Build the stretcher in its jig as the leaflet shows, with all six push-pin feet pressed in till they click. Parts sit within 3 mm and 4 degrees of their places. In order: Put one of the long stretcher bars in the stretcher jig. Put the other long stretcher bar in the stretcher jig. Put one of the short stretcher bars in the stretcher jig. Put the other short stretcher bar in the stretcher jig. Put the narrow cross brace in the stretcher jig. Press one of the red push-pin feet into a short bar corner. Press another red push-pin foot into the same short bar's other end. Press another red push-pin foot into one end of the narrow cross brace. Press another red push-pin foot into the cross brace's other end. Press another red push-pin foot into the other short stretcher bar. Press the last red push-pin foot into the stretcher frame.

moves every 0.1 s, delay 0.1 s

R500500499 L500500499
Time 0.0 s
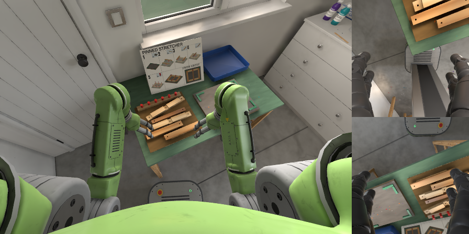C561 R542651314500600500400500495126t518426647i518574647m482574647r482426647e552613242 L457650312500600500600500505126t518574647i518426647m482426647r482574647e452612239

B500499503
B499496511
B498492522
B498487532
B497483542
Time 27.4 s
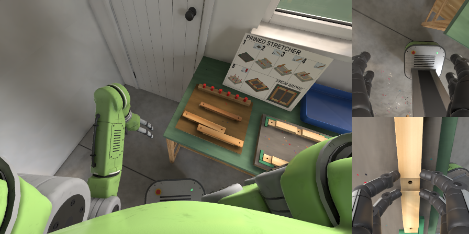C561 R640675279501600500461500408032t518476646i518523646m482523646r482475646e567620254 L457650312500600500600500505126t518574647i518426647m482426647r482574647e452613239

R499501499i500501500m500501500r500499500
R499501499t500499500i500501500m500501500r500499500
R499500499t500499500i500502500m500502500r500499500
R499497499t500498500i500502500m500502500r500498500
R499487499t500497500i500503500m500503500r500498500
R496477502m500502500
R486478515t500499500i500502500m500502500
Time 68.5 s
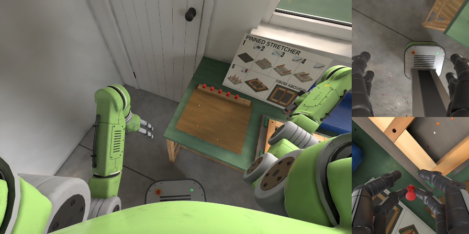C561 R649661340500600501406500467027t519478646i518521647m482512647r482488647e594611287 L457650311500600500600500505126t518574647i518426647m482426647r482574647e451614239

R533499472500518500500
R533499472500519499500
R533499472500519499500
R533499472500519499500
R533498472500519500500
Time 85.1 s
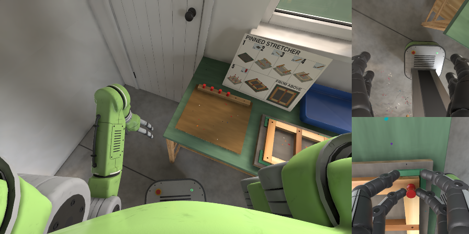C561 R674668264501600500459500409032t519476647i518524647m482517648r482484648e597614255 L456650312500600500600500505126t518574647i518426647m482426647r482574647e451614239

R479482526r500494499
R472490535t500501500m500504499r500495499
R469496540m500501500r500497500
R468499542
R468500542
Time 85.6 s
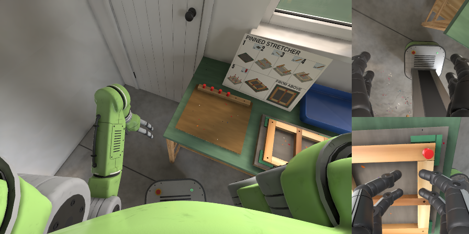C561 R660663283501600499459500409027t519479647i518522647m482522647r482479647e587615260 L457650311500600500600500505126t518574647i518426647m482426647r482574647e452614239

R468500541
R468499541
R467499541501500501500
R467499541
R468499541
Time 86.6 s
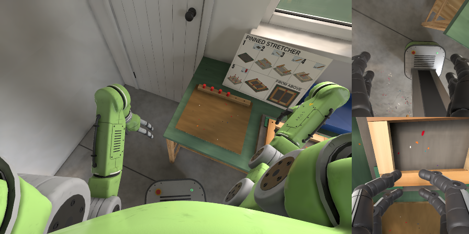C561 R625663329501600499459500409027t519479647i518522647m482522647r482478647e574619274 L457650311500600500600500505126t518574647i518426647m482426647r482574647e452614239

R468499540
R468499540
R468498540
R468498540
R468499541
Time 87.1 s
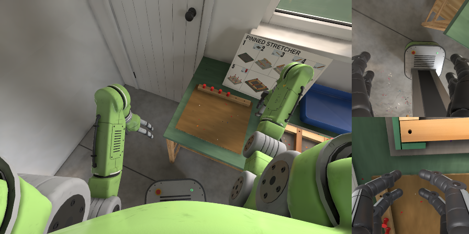C561 R607663352500600499459499409027t519479647i518522647m482522647r482478647e571617287 L457650311500600500600500505126t518574647i518426647m482426647r482574647e452614239

R468499541
R468499541
R469499540
R470501538
R473504535
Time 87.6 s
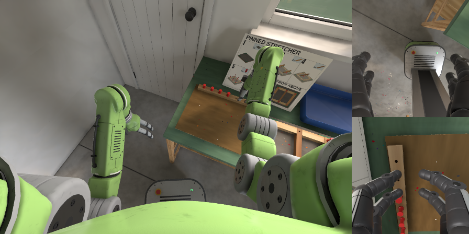C561 R590663375500600499459499409027t519479647i518522647m482522647r482478647e567613303 L457650311500600500600500505126t518574647i518426647m482426647r482574647e452614239

R480509526
R487512517
R494509507
R499502501
hold
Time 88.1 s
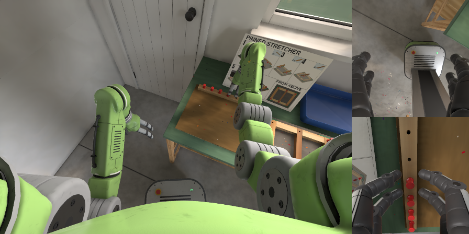C561 R583668383500600499459500409027t519479647i518522647m482522647r482478647e565611309 L457650311500600500600500505126t518574647i518426647m482426647r482574647e452614238

hold
R501507499
R501515499501500501500
R501518499
R501515499
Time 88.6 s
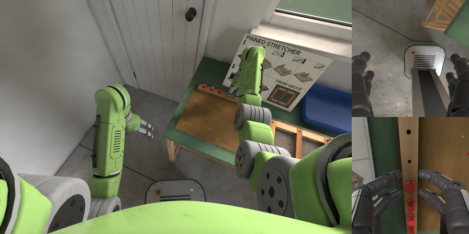C561 R584673383499600500459500409027t519479647i518522647m482522647r482478647e565613308 L457650311500600500600500505126t518574647i518426647m482426647r482574647e452614239

R501508499
R500502499
hold
hold
hold
Rm500491500r500509500
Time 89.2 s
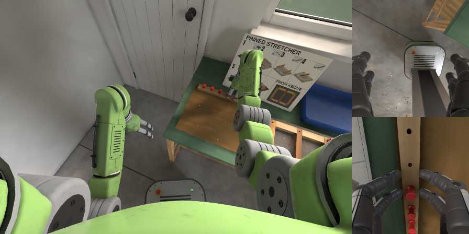C561 R584676384499600501459500409027t519479647i518522647m482522647r482478647e566613308 L457650311500600500600500505126t518574647i518426647m482426647r482574647e452614239

Rm500490499r500510499
Rm500489499r500511499
Rm500489498r500511498
Rm500489497r500511497
Rm500488496r500512496
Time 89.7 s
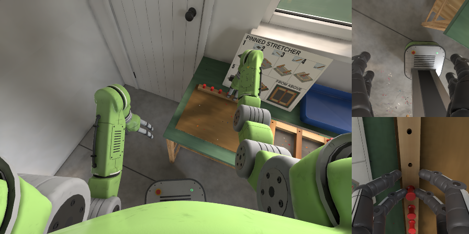C561 R584676384499600501459500409027t519479646i518522647m482512647r482488647e566613308 L457650311500600500600500505126t518574647i518426647m482426647r482574647e452614239

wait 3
R500487499
R501476498
R507470493
R515471486
R526478479
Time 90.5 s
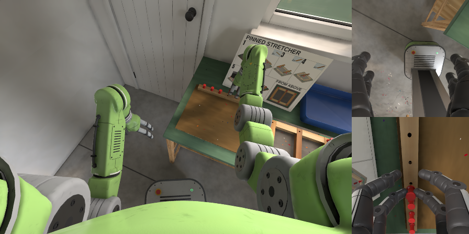C561 R586666382500600501459501409027t519479646i518522647m482512647r482488647e567611306 L457650311500600500600500505126t518574647i518426647m482426647r482574647e452614239

R536488472
R541495468
R542498467
R541500467
R541500468
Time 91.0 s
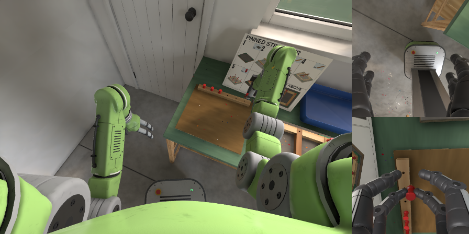C561 R609661365499600501459501409027t519479646i518522647m482512647r482488647e575613296 L457650311500600500600500505126t518574647i518426647m482426647r482574647e451614239

R541499468499500499500
R541499467
R541500467
R541500468
R541499468
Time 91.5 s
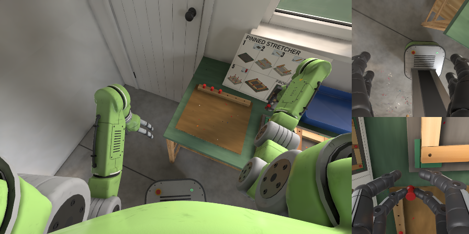C561 R630662349499600501459500409027t519479646i518522647m482512647r482488647e584613289 L457650311500600500600500505126t518574647i518426647m482426647r482574647e452614239

R542498468
R541498468
R540499468
R539502469
R536504471
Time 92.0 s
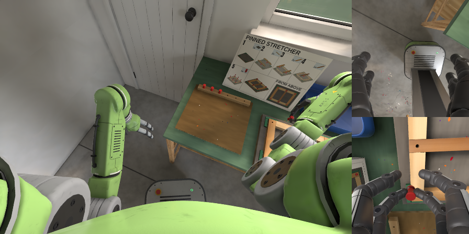C561 R653662332499600501459500409027t519479646i518522647m482512647r482488647e595610283 L457650311500600500600500505126t518574647i518426647m482426647r482574647e451614239

R526509478
R517511485
R507508493
R501501498
hold
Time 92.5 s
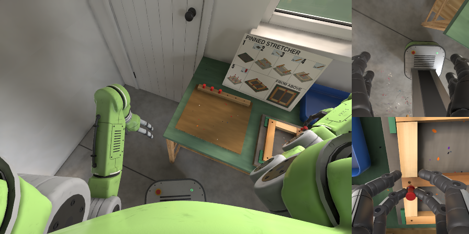C561 R664666324499600500459500409027t519479646i518522647m482512647r482488647e600610281 L456650311500600500600500505126t518574647i518426647m482426647r482574647e451614239

hold
R499499499
hold
R500501499
R500503500
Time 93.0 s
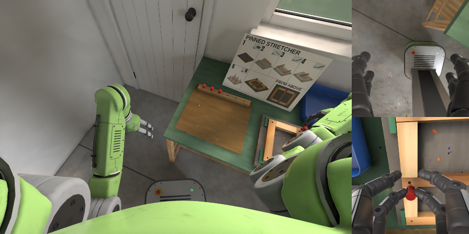C561 R664667324500600500459500409027t519479646i518522647m482512647r482488647e600610281 L457650311500600500600500505126t518574647i518426647m482426647r482574647e451614239

R500504501
R500504500499500499500
R500504499
R499503499
R499502499
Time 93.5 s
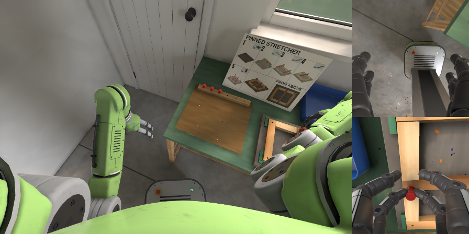C561 R664669324500600499459500409027t519479646i518522647m482512647r482488647e600611282 L457650311500600500600500505126t518574647i518426647m482426647r482574647e451614239

hold
hold
R499505499
R499509499
R499510499
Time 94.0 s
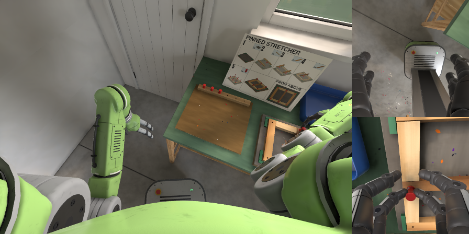C561 R665671324500600500459500409027t519479646i518522647m482512647r482488647e600611282 L457650311500600500600500505126t518574647i518426647m482426647r482574647e452614239

R499509499
R499511498
R499511499
R498512499
R498511499500500500500
